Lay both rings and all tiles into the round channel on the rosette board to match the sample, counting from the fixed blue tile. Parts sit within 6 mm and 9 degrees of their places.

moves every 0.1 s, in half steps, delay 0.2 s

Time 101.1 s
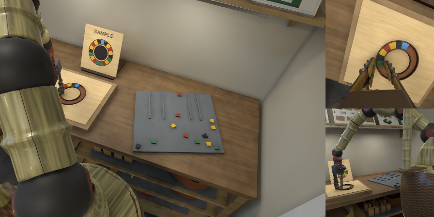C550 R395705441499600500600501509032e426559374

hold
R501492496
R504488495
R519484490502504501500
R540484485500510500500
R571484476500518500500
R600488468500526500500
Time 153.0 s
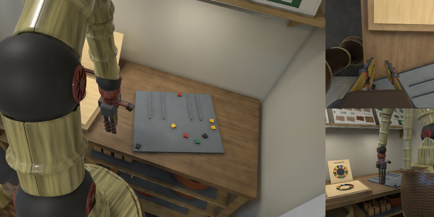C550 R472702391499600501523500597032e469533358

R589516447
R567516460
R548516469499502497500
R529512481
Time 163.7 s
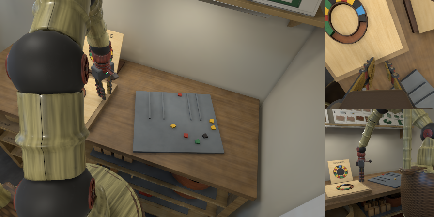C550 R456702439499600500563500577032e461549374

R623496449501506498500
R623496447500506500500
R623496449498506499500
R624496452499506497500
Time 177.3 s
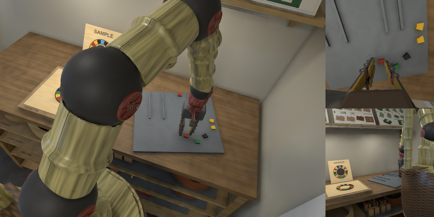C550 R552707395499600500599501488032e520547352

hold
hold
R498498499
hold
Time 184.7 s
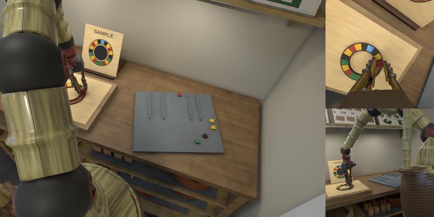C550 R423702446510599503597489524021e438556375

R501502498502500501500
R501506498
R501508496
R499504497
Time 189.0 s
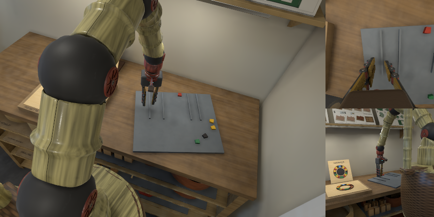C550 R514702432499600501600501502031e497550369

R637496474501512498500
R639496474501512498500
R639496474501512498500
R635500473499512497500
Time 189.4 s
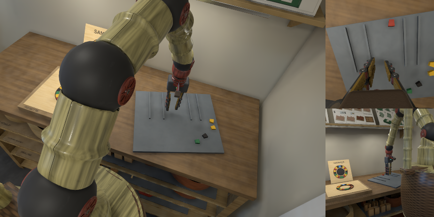C550 R543702427499600500600501494031e513553365

R632504476499512497500
R618510477499512497500
R602514480501510498500
R575516484501506498500
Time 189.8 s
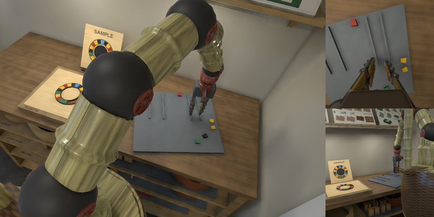C550 R568703423499600500599501486031e524559362

R554514489501504496500
R528510494
R511504498
R500500500
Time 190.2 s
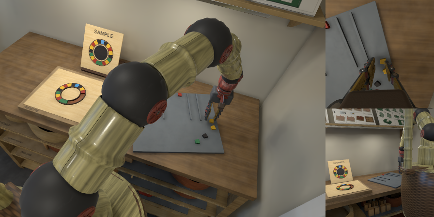C550 R586707420499600500598501480031e534567360

Re508512514
hold
R499498497500502500500
hold
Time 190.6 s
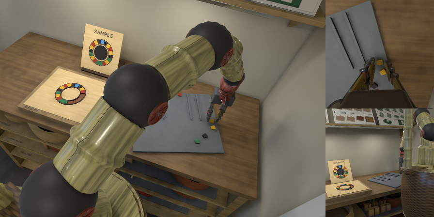C550 R588708420500600500598500480031e535568360

R497496497500500500500
R496496499
R499502497500502500500
R500508494
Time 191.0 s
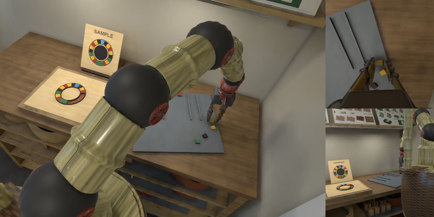C550 R588708419500600500598500480031e535568360

R500512494500502500500
R499512497
R498506499
hold
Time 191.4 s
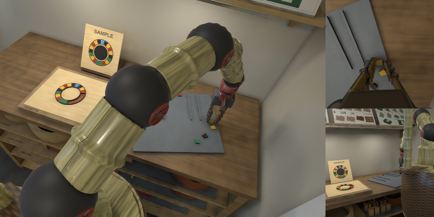C550 R588711419500600500598500478031e535570360

hold
hold
hold
hold
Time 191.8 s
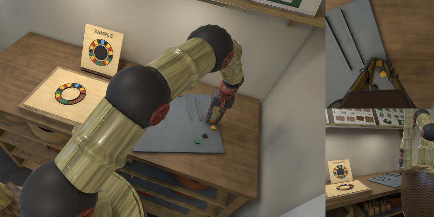C550 R588711419500600500598500478031e535571360

hold
R496496500
hold
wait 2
R499496497500500500486
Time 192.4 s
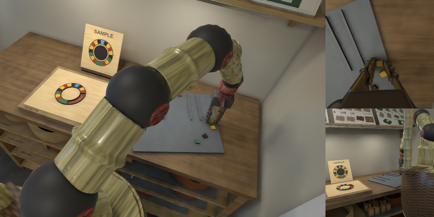C550 R587711419500600500598500478031e535571360

hold
hold
hold
hold
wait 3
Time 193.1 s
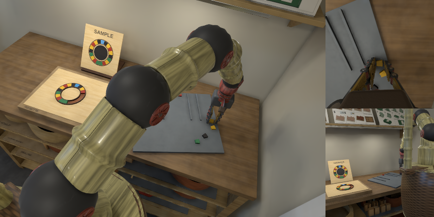C550 R588711419500600500598500478022e535571360

hold
R498496499500500500495
hold
hold
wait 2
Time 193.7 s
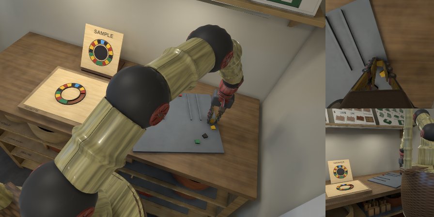C550 R588711419500600500598500478021e535571360

hold
R496486499
R492474499
R478460500
R456454502
R424456509499498497500
R394468514
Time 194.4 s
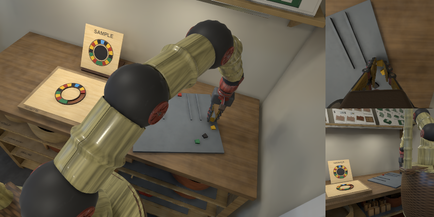C550 R586707419500600500598500478021e534567360

R373482517499496497500
R364492518
R362498517498496499500
R362498517498496499500
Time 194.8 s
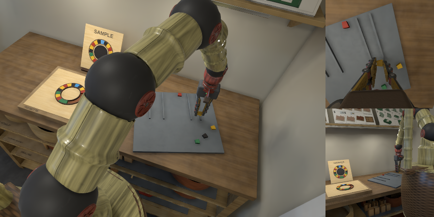C550 R566701422502600500598498480021e522555362

R362496517500496500500
R362496517500496500500
R362496517500496500500
R364498518500496500500
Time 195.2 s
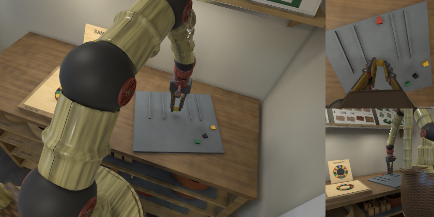C550 R533701427504600500598496483021e501548367

R364498518500496500500
R365498516500496500500
R365496516500496500500
R363496516500496500500
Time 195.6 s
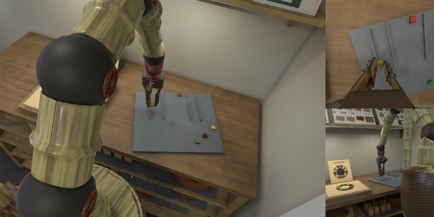C550 R507701430506600499599494486021e488546369

R363496516500496500500
R364496518500496500500
R364496518500496500500
R364496518500496500500
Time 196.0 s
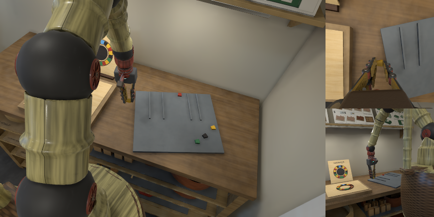C550 R478701434508600499599492489021e470546371

R365498516500496500500
R369498518500498500500
R382500512500498500500
R399500512500496500500
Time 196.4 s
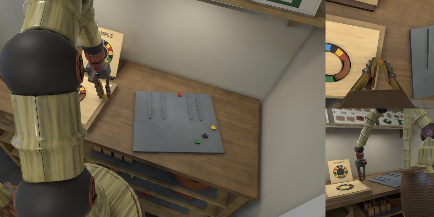C550 R445701438510600499599490492021e449550373

R425502510
R448502506
R471500502
R487498499
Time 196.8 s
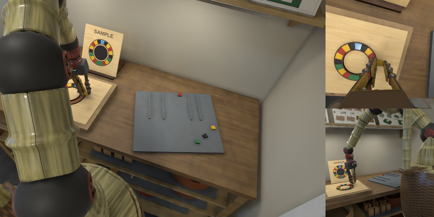C550 R426702441511599499599489494021e439554374

R497498497
hold
hold
hold
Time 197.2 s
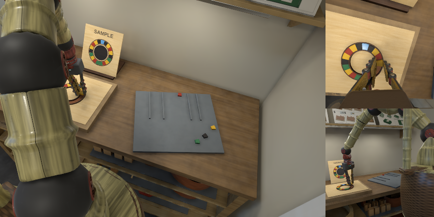C550 R423702442510599499599490493021e438555374

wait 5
R504496495
hold
hold
hold
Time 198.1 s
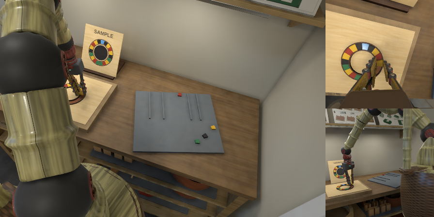C550 R423702441510599499599490494021e438555374

R501500498
R501504498
R501506496
R501504496
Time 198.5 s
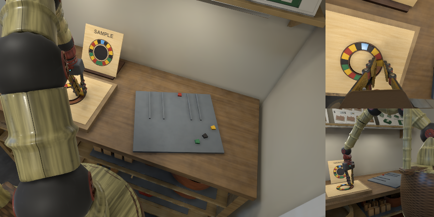C550 R423703441510599499599490494021e438555374

R497500497
R494498498502498501500
R496498499500496504500
R502498501500494511500
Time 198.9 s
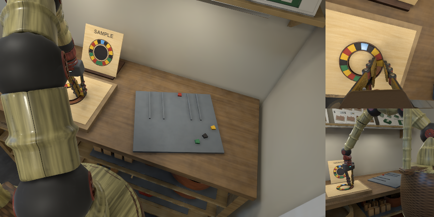C550 R423704441510599499599490494021e438556374

R504500501501494515500
R504498500501496513500
R503498499501498509500
hold
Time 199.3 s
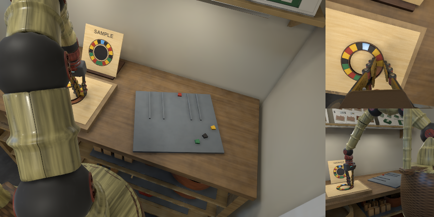C550 R423705442501600500600499498021e441556375

hold
hold
R501496496500500500511
hold
hold
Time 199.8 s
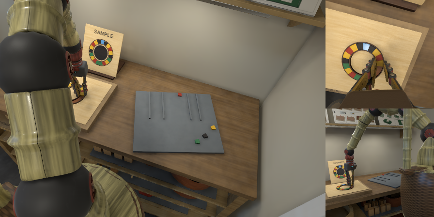C550 R423705442500600500600500498021e442556375

hold
hold
hold
R499496497
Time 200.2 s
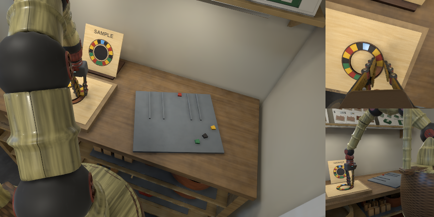C550 R423705442500600500600500498031e442555375

hold
hold
hold
R503492497
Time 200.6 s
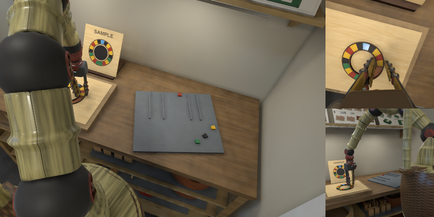C550 R423705442500600500600500498032e442555375

R506490496
R518486492
R538484485500496500500
R571484476502492501500
R598488467502490501500
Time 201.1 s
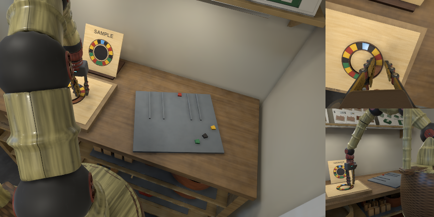C550 R425704441500600500600500498032e443554374

R616492461500490500500
R625494460499488497500
R627498459499488497500
R625498459501488498500
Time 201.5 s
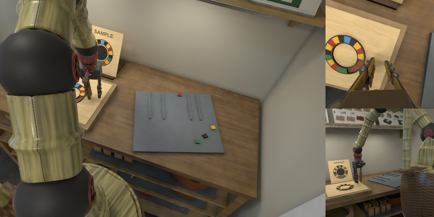C550 R443702436499600500600501505032e454548372

R628498457501488498500
R628496457499486497500
R628496457499486497500
R627496459501488498500
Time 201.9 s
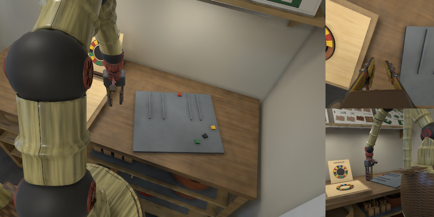C550 R474702427499600501599501515032e473544368

R627496459501488498500
R629496460499488497500
R628498457499488497500
R628498457499488497500
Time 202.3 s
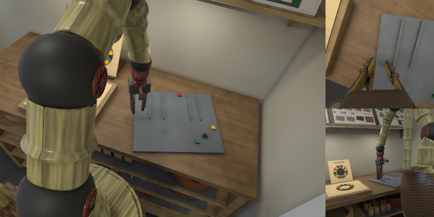C550 R497702420499600501597501523032e486543365

R628496457499486497500
R629496460501486498500
R629496460501488498500
R629498460499488497500
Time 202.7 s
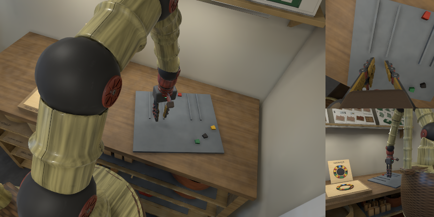C550 R528702410499600500594501534032e506544358

R627500461499488497500
R623504460501488498500
R613510464501490498500
R598514469499490497500
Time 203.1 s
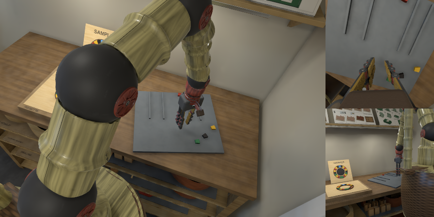C550 R555702403499600500591501542032e521547353

R571516476499492497500
R549514485
R527510491501498498500
R510506495
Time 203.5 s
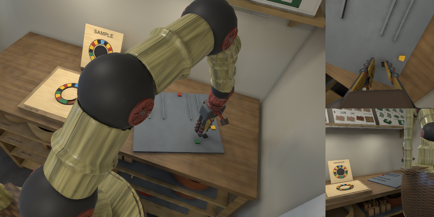C550 R573706397499600500588501548032e530553350

R503502499
hold
hold
Re504502512
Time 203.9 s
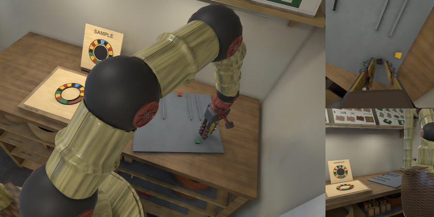C550 R576708396499600500587500549032e532555350

hold
hold
R496502499499496497500
R494508498499494497500
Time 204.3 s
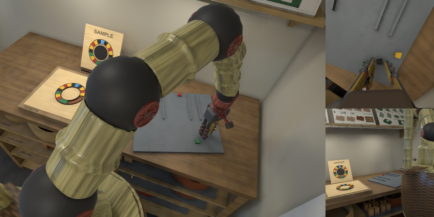C550 R576708396499600500587500549032e532554350

R494512498
R498510499
R498506499
hold
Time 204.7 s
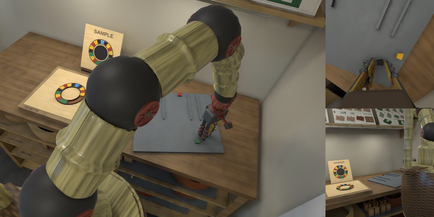C550 R576710396500600500586500551032e532556351

hold
hold
hold
hold
R496496500
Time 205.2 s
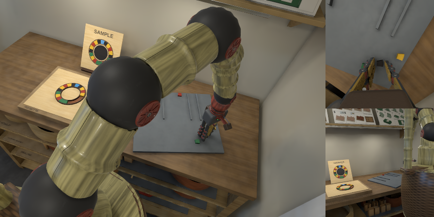C550 R576711396500600500586500551032e532556351

hold
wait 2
R497498497500500500485
hold
R498496499
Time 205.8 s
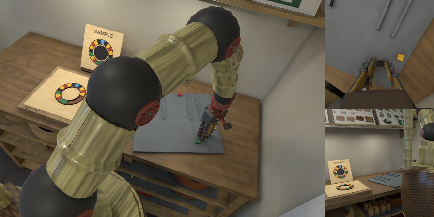C550 R575711396500600500586500551032e532556351

hold
R498496499
hold
hold
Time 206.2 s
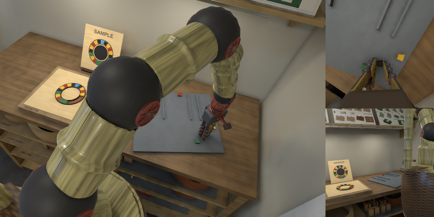C550 R575711396500600500586500551021e532556351

R498498499500500500495
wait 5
R496486499
R494474500
R480460503501502498500
R460452508500506500500
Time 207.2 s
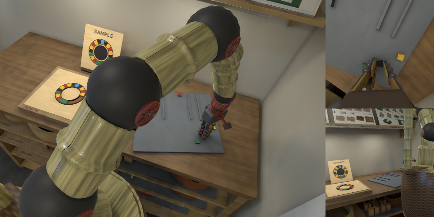C550 R575709396500600500586500551021e531555351

R429456517498512499500
R402468526498516499500
R381484531499520497500
R373492534501522498500
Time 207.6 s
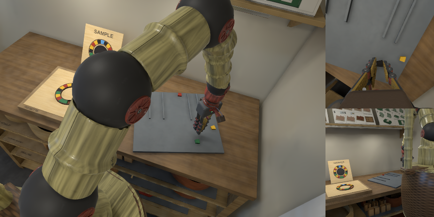C550 R565702399501600500589499545021e525548351

R371496534500522500500
R373498534500522500500
R373498534500522500500
R371498534500522500500
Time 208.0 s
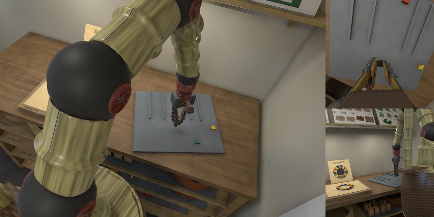C550 R535701407504600499596497529021e506542358

R371496534500522500500
R373496534500520500500
R373496534502522501500
R374498533502522501500
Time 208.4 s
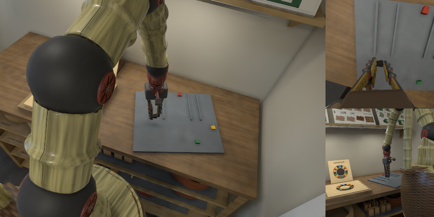C550 R507701415506600497599495513021e489541363

R374496533500522500500
R373496534500522500500
R373496534503522499500
R373498534503522499500
